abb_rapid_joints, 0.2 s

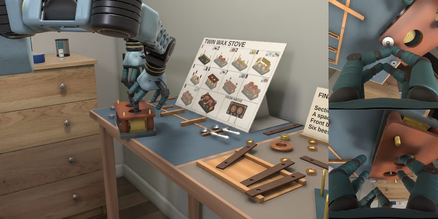R joints 93 65 -111 113 -73 53 38, 426 -169 901, 0 48 -88, -100 0 0, 61, tips 18 -38 131, 19 39 131, -19 37 131, -19 -38 131. L joints 87 6 -94 80 -92 86 -78, 454 -50 927, 0 0 -100, -89 -45 0, 0, tips 19 18 127, 19 6 118, -19 -6 124, -19 5 124. Torso joints 700. Base. Camera -62 -1103 1179, 49 83 -27, 85 -52 -3
T_ROB_R: MoveAbsJ [93.4,64.9,-110.7,113.0,-72.6,53.2,37.8], vmax, fine, tool0;
T_ROB_R: g_MoveTo 61.1;
T_ROB_R: Set_thumb [18.4,-38.4,130.6];
T_ROB_R: Set_index [18.6,38.8,130.7];
T_ROB_R: Set_middle [-18.6,37.4,131.5];
T_ROB_R: Set_ring [-18.6,-38.2,130.8];
T_ROB_L: MoveAbsJ [87.1,5.6,-93.5,80.2,-92.3,85.9,-78.4], vmax, fine, tool0;
T_ROB_L: g_MoveTo 0.0;
T_ROB_L: Set_thumb [18.7,17.7,126.5];
T_ROB_L: Set_index [18.6,5.9,118.2];
T_ROB_L: Set_middle [-18.6,-5.9,124.3];
T_ROB_L: Set_ring [-18.6,5.3,124.4];
Set_torso [700.2];
Set_base [0.0,0.0,0.0];

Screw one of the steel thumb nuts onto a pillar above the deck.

T_ROB_R: MoveAbsJ [93.2,64.7,-110.8,112.9,-72.6,53.1,37.7], vmax, fine, tool0;
T_ROB_R: g_MoveTo 60.5;
T_ROB_R: Set_thumb [18.4,-38.2,130.6];
T_ROB_R: Set_index [18.6,39.3,130.7];
T_ROB_R: Set_middle [-18.6,37.8,131.5];
T_ROB_R: Set_ring [-18.6,-38.0,131.2];
T_ROB_L: MoveAbsJ [86.5,4.8,-92.9,80.0,-92.8,86.4,-59.4], vmax, fine, tool0;
T_ROB_L: g_MoveTo 47.1;
T_ROB_L: Set_thumb [18.7,32.7,132.5];
T_ROB_L: Set_index [18.6,-33.1,129.3];
T_ROB_L: Set_middle [-18.6,-33.9,131.3];
T_ROB_L: Set_ring [-18.6,33.3,131.4];
Set_base [-0.1,0.0,0.0];
